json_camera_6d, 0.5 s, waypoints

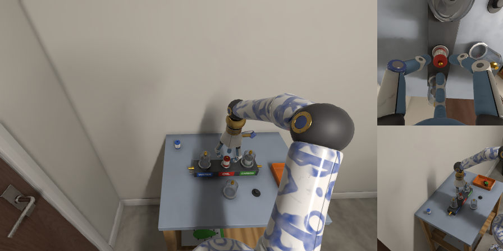R 176 134 814, 0 76 65, -38 60 -71, 39, tips 0 -28 146, 23 14 147, -24 14 147. Base. Camera 749, 0 -76 -66
{"arm": {"position": [0.176, 0.134, 0.814], "rotation": [0.926, 0.248, -0.284, -0.377, 0.601, -0.705], "gripper": 0.039, "thumb": [0.000, -0.028, 0.146], "index": [0.023, 0.014, 0.147], "middle": [-0.024, 0.014, 0.147]}, "base": [0.000, 0.000, 0.000]}

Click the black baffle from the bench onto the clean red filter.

{"arm": {"position": [0.232, 0.139, 0.745], "rotation": [0.880, 0.310, -0.360, -0.476, 0.568, -0.672], "gripper": 0.039, "thumb": [0.000, -0.027, 0.146], "index": [0.024, 0.015, 0.146], "middle": [-0.025, 0.014, 0.147]}, "base": [0.000, 0.000, 0.000]}
